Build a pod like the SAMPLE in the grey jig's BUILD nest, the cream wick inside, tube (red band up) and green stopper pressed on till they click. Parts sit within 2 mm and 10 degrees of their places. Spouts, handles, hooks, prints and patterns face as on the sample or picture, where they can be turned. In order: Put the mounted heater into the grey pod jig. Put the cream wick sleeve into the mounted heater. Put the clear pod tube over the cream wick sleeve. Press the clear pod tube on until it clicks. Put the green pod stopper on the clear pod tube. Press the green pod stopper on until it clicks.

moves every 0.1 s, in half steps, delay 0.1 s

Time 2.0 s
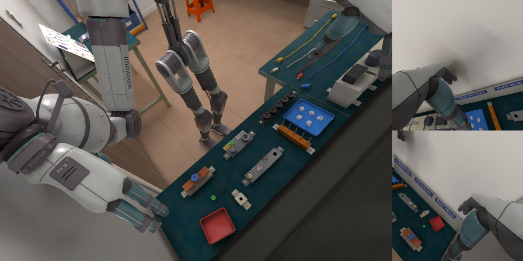C556 R446585275499600500580501440119t521486652i530630654m506630655e399621347 L568586340500600500419500559119t522514652i530370654m506370654e598554457

hold
Li499500500m500502500
Li497500500m500524498
Li495500500m500553482
Li493500499m502566454
Lm503547449
Lm502521464
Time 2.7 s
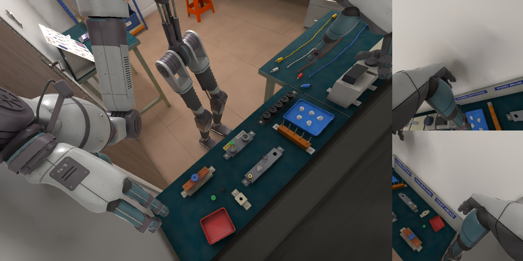C556 R446585275499600500580501440119t521486652i530630654m506630655e399621347 L568586340500600500419500559089t522514652i523373654m507435622e598554457

hold
Lm500502492
Lm500500494
Ri499500500m500498500
Ri497500500m500476498
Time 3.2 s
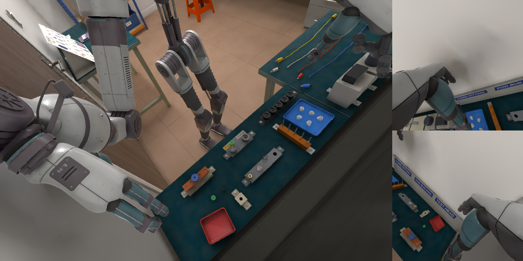C556 R446585275499600500580501440119t521486652i530630654m506630655e399621347 L568586340500600500419500559083t522514652i522374654m508446594e598554457

Ri494500500m501446482
Ri493500499m502434454
Rm502453449
Rm502480464
hold
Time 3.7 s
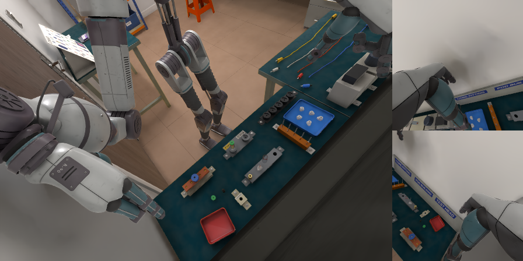C556 R446585275499600500580501440084t521486652i522626654m508556602e399621347 L568586340500600500419500559083t522514652i522374654m508446593e598554457

Rm500498492
Ri499499500m500500494 Li500501500
R503504501t500503501i499496500m500500496 L494504496500498500500t500497501i500504501
R505510502497498499500t500507501i500493500e483504512 L484512491499496498500t500493501i500506500
R508520504494496496500t500510501i500493499e464506525 L473524484499494498500t500490501i499506499
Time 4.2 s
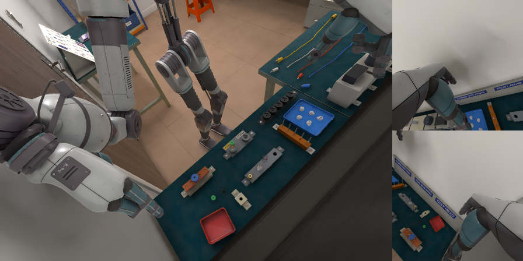C556 R446586275500600500580500441079t521488652i521619656m508555593e399621347 L567587340500600500419500558079t522512652i522381656m508446593e598554457

R511530507494494494500t500511501i500493499e452508538 L460532476499492498500t499489501i499507499
R513538508491494493500t500510500i500493499e451510547 L454536472499490496500t500490500i500508499
R516540509491494493500t500510500i500492500e451510552 L451536471497490497500t500490500i500509500
R519544510491494493500t500511500i500490496e451508552 L452540473497490497500t500490500i500510496
R520540510490492491500t500509498i501490490e466512553 L454536472499490496500t500491499i501510490
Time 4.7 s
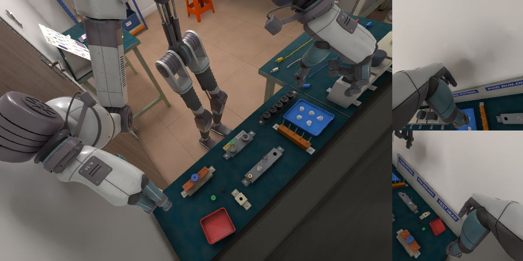C556 R451596277505600492584492446053t522506653i521605654m508554593e385623359 L555596332503600498414503551053t521494653i521395654m508446593e590560444

R519542510490492491500t500510492i502490485 L454540472499490498500t500490493i502510485
R518542508490494491500t502510486i503491485 L454538472497488497500t502490487i503509485
R519544510490494491500t502510483i502491491 L454540472499488496500t502490484i502509491
R519542510490494491500t502507487i502491496 L452540473499490496500t502494487i502509496
R518542508491494493500t500507493i501491499 L454536472499490496500t500493492i501509499e460518455
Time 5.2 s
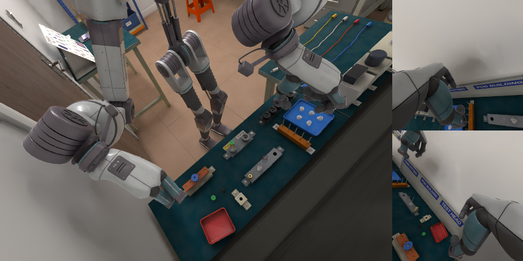C556 R456606279513598485586482452030t524522637i525590636m508554593e384628371 L544606325505600498410506542030t524479639i525410636m508446593e582566434

R518542508491494493500t500508498i501495500 L454538472499490496500t500492497i501510500e459518455
R518542508490492491500t500508500i500499500 L454538472499490496500t500490499i500505500e457520456
R518542508490492491500t501500500i500497499m500500498 L452538473497490499500i501505500e457512456
R518542508491494493500t500499500i500499500m500500499 L454538472499490496500t500494500i500504500e462492454
R520542510492494490500t500501500 L456538471499490496500t500493500e460490453
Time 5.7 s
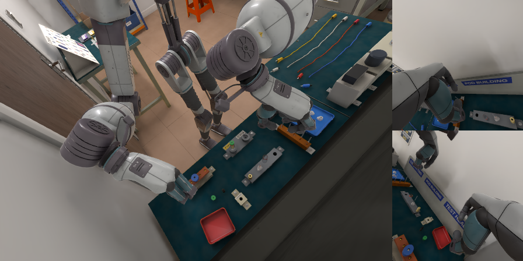C556 R461617281521595478587472459018t524530634i526582635m508554592e387634384 L532616318508600497406508533013t524467634i526421635m508446593e571571423

R518540508493494492500t500504500m500500501 L456544473499490496500t500502499i500502499e454508461
R513536508494496494500t500502500i500499500 L460550476499490498500t501497497i501507497m500500497e451524471
R511526507494498494500t500505498i501495498m500500498 L467552480497492499500t500500499i500501500m501500500e456526478
R508518504496498495500t500501500i500501500m500500501 L473556484497494499500t500497501i500499501m500500501e459536487
R505512502t500501500i500502500m500500501 L480562490499496498500t500497501e463544496
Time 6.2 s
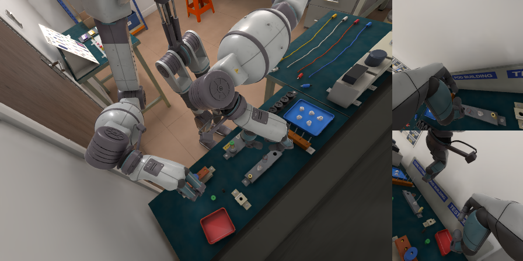C556 R465626283528592474586463465012t524534633i526580634m508554592e390637395 L521631311511599497404511525007t524463633i527426635m509446592e557575412

R503504501499498498500 L487562492t500497499i500503499m500500499
R502500499 L494556494t501493497i501507497m500501496
R499500498500500500500 L497548499t500499500i500499500m500500501
L500536500m500500502
L500530500
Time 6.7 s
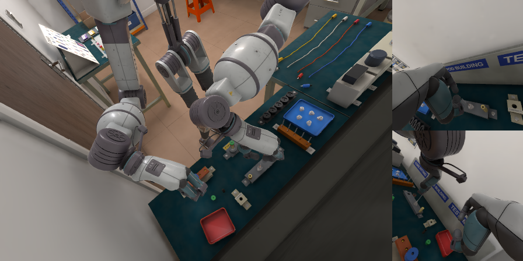C556 R466627283529592473586463466014t524534633i526582635m508554593e390637396 L519643310512599498404512524001t525458632i527427634m509446592e551582412

L498520501
R500500500
L500500500
hold
hold
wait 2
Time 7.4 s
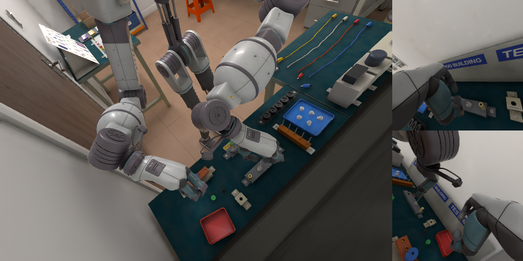C556 R466627283529592473586463466014t524534633i526582635m508554593e390637396 L519647310512599497404512524004t524459633i527425635m509446593e550584413

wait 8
L500510500
L502520499
L501526497
L501526497
L500526500e486524509
L502522499e485528512
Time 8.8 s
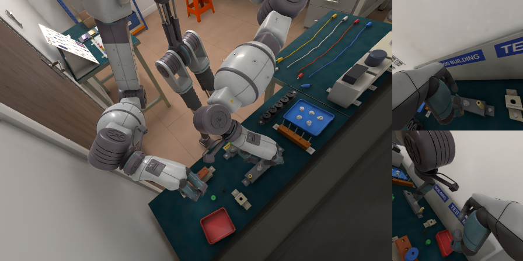C556 R466627283529592473586463466014t524534633i526582635m508554593e390637396 L520652309512599497404512524004t524459633i527425635m509446593e548588414

Le490518508
L500502500
hold
hold
Lt500498500i500501500
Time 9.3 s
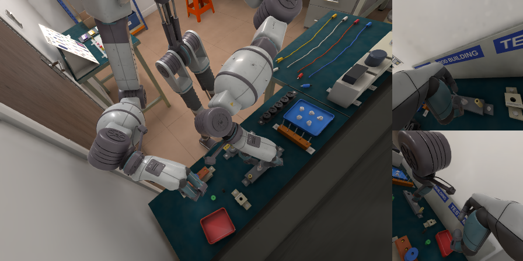C556 R466627283529592473586463466014t524534633i526582635m508554593e390637396 L520655309512599497404512524004t524459633i527425635m509446593e547590415

Lt499494500i500504500
hold
Lt500496500i501505500
Lt500497500i500505500
Li500505500
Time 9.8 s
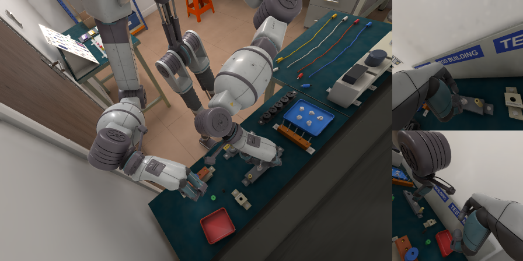C556 R466627283529592473586463466014t524534633i526582635m508554593e390637396 L520655309512599497404512524000t524454633i527429635m509446593e547590415

Lt500497500i500505500
Lt500501500i500500499
Lt501499499i500501499m500500497
Lm500501496
Lt501497499i501502499
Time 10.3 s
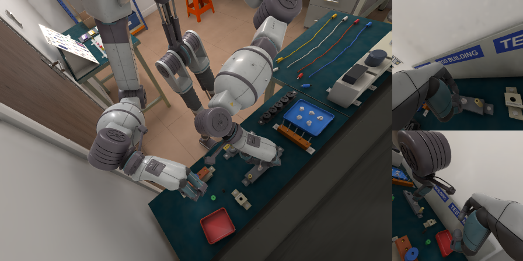C556 R466627283529592473586463466014t524534633i526582635m508554593e390637396 L520655309512599497404512524000t524453633i527432635m509446591e547590415

Lm500500496
Li500502499m500500496
Lm500500496
Lm500500497
L500498500m500499498
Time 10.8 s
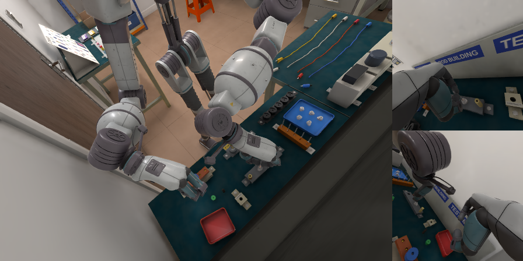C556 R466627283529592473586463466014t524534633i526582635m508554593e390637396 L520655309512599497404512524000t524452633i528432635m509446585e547590415

L500486500
L501472502500502500500
L498460511500518500500
L495456523500538500500e566474530
L495468534501552502500e574488552
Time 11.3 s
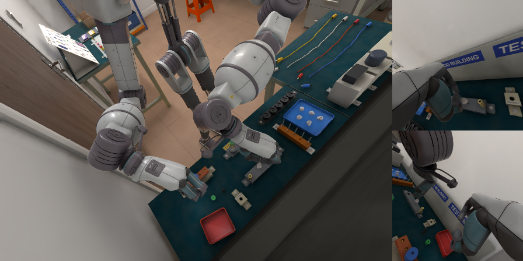C556 R466627283529592474586463466014t524534633i526582635m508554593e390637396 L519648311511599496406512533000t524452633i528432635m509446584e550588416

L494486538503558501500e569506569
L493498541501562502500e570500571
L491500539500562500500e575480567
L493498539501562502500e573468563
L493500539501562502500e569464562
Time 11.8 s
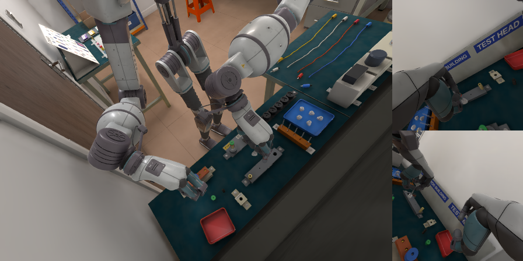C556 R466626283529592473586463466014t524534633i526582635m508554593e390637396 L517645320509599492437512576000t524452633i528432635m509446584e569585432

L493500539501562502500e566460559
L493500539501564502500e562454554
L493502539501564504500e558450549
L493500539501562504500e552442543
L493500539503562501500e545432531
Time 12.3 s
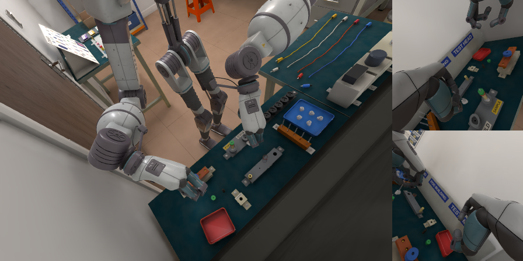C556 R466627283529592473586463466014t524534633i526582635m508554593e390637396 L514645330503599489488511599000t524452633i528432635m509446584e585574446

L494502536501562502500e540422517
L494506532501554504500
L496510525503544503500
L497512516503532501500
L499516509501520502500
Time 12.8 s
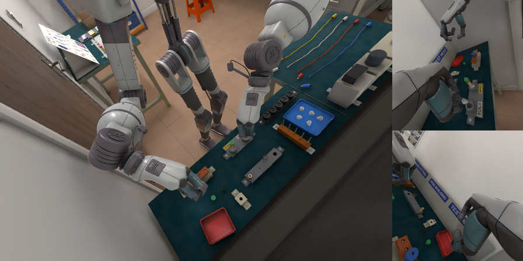C556 R466627283529592473586463466014t524534633i526582635m508554593e390637396 L512646339498599490535510593000t524452633i528432635m509446584e594556449

L500512506
hold
hold
hold
hold
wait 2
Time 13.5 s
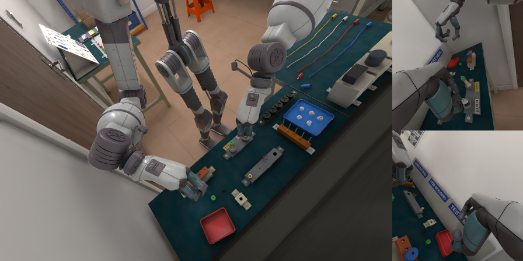C556 R466627283529592473586463466014t524534633i526582635m508554593e390637396 L512648340497599490540510591000t524452633i528432635m509446584e595552448

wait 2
L500504500500502500500
L502510499
L502512499
L500510500
L500508500
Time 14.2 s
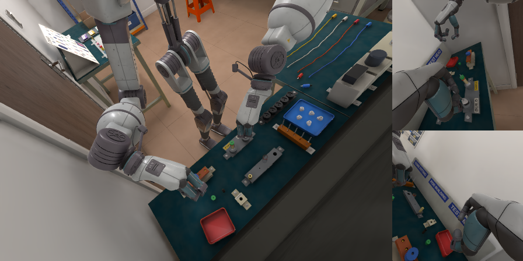C556 R466627283529592473586463466014t524534633i526582635m508554593e390637396 L512650340497599490541510591000t524452633i528432635m509446584e594553448

L500508500
L500508500
L500508500
L500508500
L500508500
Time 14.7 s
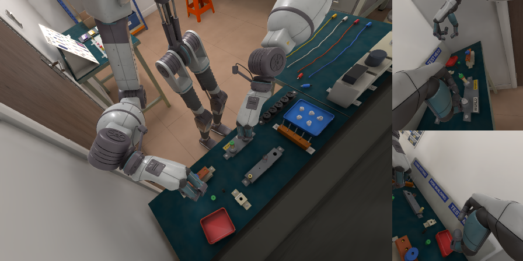C556 R466627283529592473586463466014t524534633i526582635m508554593e390637396 L512652340497599490541510591000t524452633i528432635m509446584e594555448

hold
hold
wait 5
Lt500499500i500501500
Lt499500500i500501500
Lt500501500i500499500
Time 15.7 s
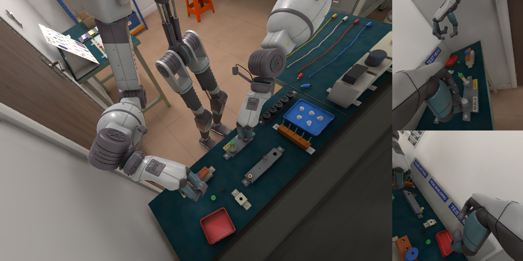C556 R466627283529592473586463466014t524534633i526582635m508554593e390637396 L512653340497599490541510591000t524452633i527432635m509446584e594555448

hold
Lt501501500i500498500
Lt501502500
Lt500505500i499495500
Lt500508500i499491500m500500504
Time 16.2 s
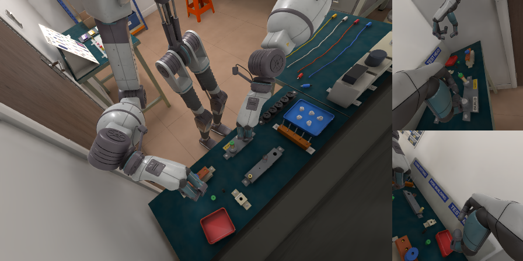C556 R466627283529592473586463466014t524534633i526582635m508554593e390637396 L512653340497599490541510591000t525454633i527430635m509446584e594555448

Lt500509500i499491500m500500507
Lt500506500i499494500m500500507
Lm500500505
hold
hold
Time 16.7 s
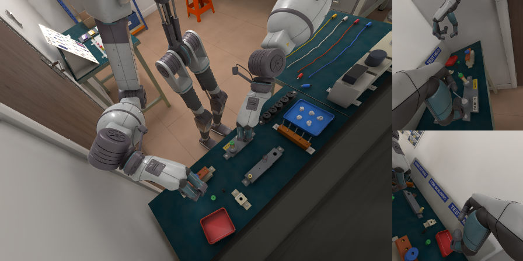C556 R466627283529592473586463466014t524534633i526582635m508554593e390637396 L512653340497599490541510591010t524464633i526420635m509446592e594555448

hold
L500488500
L500474500
L500450500e509458497
L501438496500498500500e511450494
L499440468500486500500
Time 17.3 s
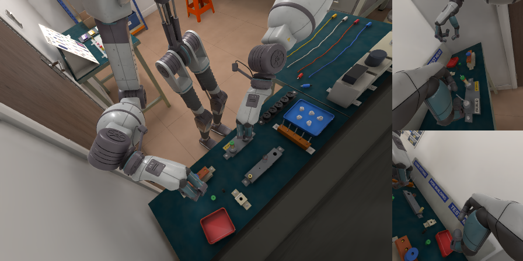C556 R466627283529592473586463466014t524534633i526582635m508554593e390637396 L512647340497599490541510591011t524464633i526420635m509446592e595551448

L495462438501470502500
L492488413503458501500
L494508400502452499500e447566440
L493518396499450498500e435566432
L493524398499450498500e428562430
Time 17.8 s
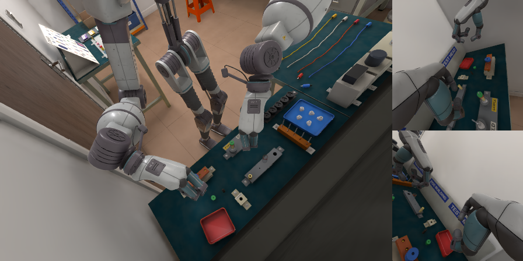C556 R466627283529592473586463466014t524534633i526582635m508554593e390637396 L512639323498600491515509599011t524464633i526420635m509446592e589557439

L493538409499454498500e425562433
L494552424499462498500e427560443
L496560448499474498500e440554464
L497556469497484497500e457544481
L500544487e471538497
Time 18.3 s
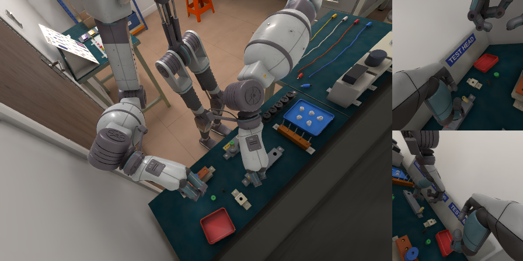C556 R466627283529592473586463466014t524534633i526582635m508554593e390637396 L510650302501600493478507597011t524464633i526420635m509446592e571572423

L499530498497498499500e484536508
L500514500e492522507
Le497510503
hold
hold
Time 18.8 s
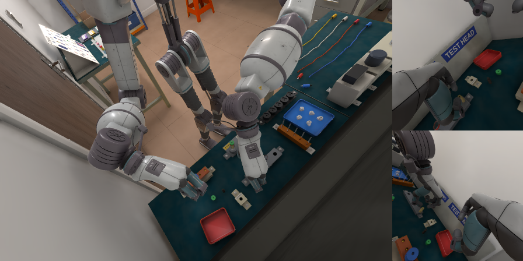C556 R466627283529592473586463466014t524534633i526582635m508554593e390637396 L510657300503600492475509597011t524464633i526420635m509446592e567578423

hold
hold
hold
L500512500e493514505
L500522500e486530509
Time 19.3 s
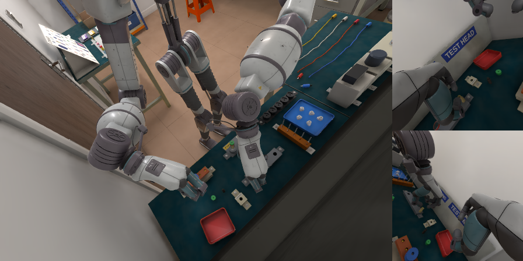C556 R466626283529592473586463466014t524534633i526582635m508554593e390637396 L510658300503600491475509597011t524464633i526420635m509446592e566579424

L500528500e483536512
L502524499e485532512
L502514499e492520507
hold
hold
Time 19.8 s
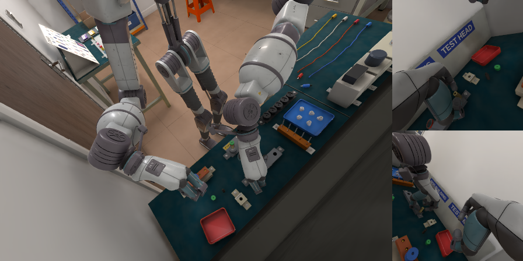C556 R466627283529592474586463466014t524534633i526582635m508554593e390637396 L511663300503600492475509597011t524464633i526420635m509446592e563585426

L499498498
hold
hold
Lt500496500i501504500
Lt500494500i501505500
Li501505500
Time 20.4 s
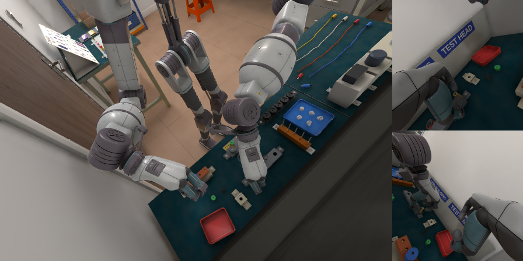C556 R466627283529592473586463466014t524534633i526582635m508554593e390637396 L510663300503600491475509597008t524462633i526422636m509446592e563586426

Li501505500
Li500505500
Lt500498500i500505500
Lt500501500i500501500
Lt500499499i500501499m500500499
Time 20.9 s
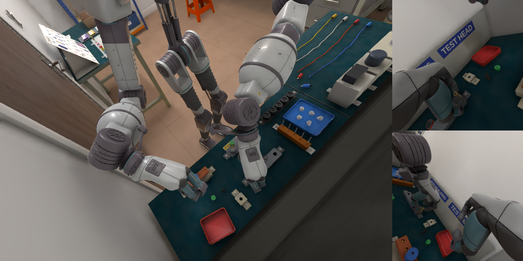C556 R466627283529592473586463466014t524534633i526582635m508554593e390637396 L510662300503600491475509597000t524458634i527429636m509446592e563586426

Lt500498498i500502498m500501496
hold
Lt500496499i500504499m500500496
Lm500500496
Lm500500496
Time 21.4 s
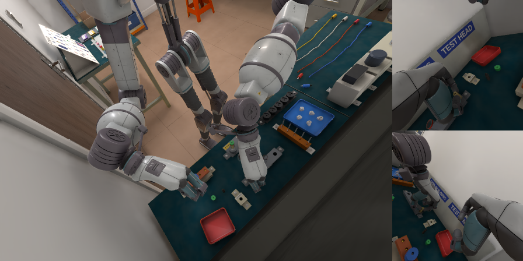C556 R466627283529592473586463466014t524534633i526582635m508554593e390637396 L511663300503600491475509597000t524457633i527429635m509446588e563586426

Li501503498m500500496
Lm500500496
L500494500t501494498i501506497m500499498
L500482500t501490496i501509496m500499498
L501460502t502489495i502510495m500499498
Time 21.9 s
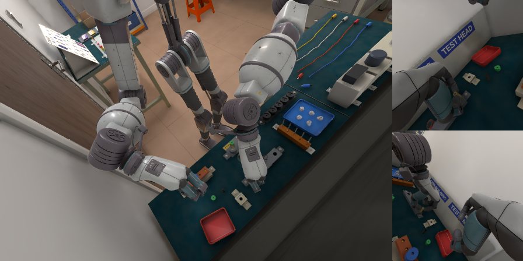C556 R466627283529592473586463466014t524534633i526582635m508554593e390637396 L510662300503600491475509597000t524457633i527430635m509446582e563586426

L499434504t502489495i502510495m500499498e521468499
L500424523500498500500m500499498e532466508
L502430554502494499500e542474528
L504450583503492501500e547490547
L505464598501492502500e547500560
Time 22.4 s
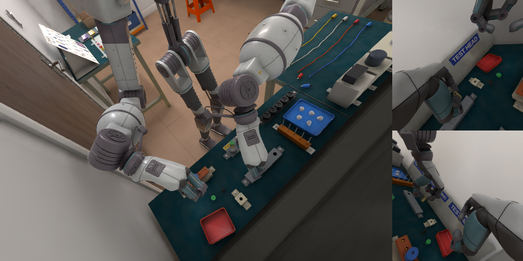C556 R466627283529592474586463466014t524534633i526582635m508554593e390637396 L511644310503600491472509596000t524456633i527430635m509444579e573579431

L506480606503492501500e543506566
L506488606502490499500e538510565
L505490596502490499500e532506559
L502498582
L502504559503496501500
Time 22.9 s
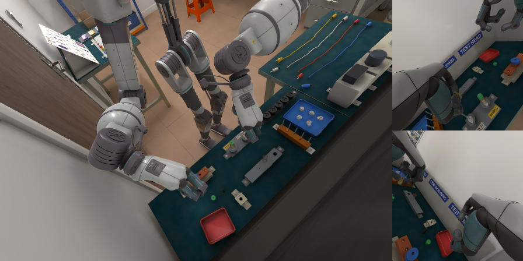C556 R466627283529592473586463466014t524534633i526582635m508554593e390637396 L512640334503600491465509593000t524456633i527430635m509444579e581581446

L502514535
L501516515502498499500
hold
hold
L500500500502500499500
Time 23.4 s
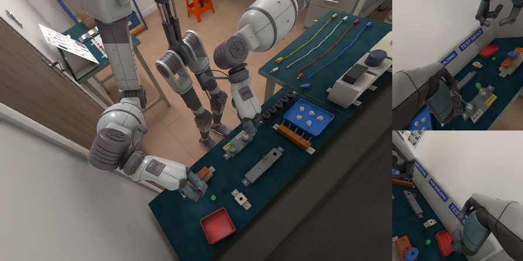C556 R466627283529592473586463466014t524534633i526582635m508554593e390637396 L512642340503600492464509593000t524456633i527430635m509444579e583583452

hold
hold
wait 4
L500504500503500501500
L502508499505500502500
L502512499
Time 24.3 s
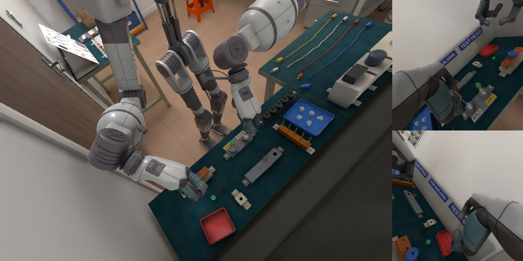C556 R466627283529592473586463466014t524534633i526583635m508554593e390637396 L512642340503600493464508593000t524456633i527430635m509444579e583583451

L502512499503500501500
L501512502
L500510500
hold
hold
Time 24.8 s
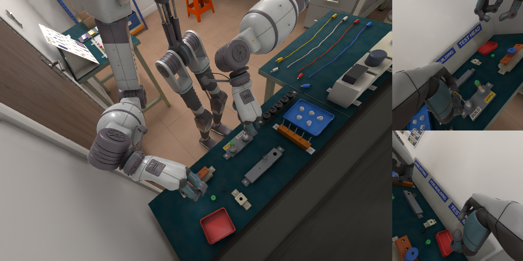C556 R466627283529592473586463466014t524534633i526583635m508554593e390637396 L512645340502600496463505593000t524456633i527430635m509444579e582584451

hold
hold
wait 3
L500510500e500498500
L500518500e498502501
L500526500e497510503
